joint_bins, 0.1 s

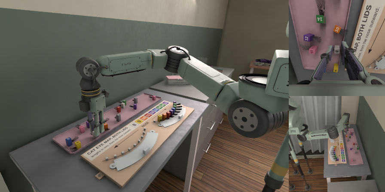R joints 25 108 -92 94 -72 87 150, 715 210 31, 1 0 -100, -99 -15 -1, 23. Torso joints 556. Base. Camera 243 509 391, 56 -74 -38, -79 -61 1

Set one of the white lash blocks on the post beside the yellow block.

128 128 128 128 128 128 128 20 128 128 128 128
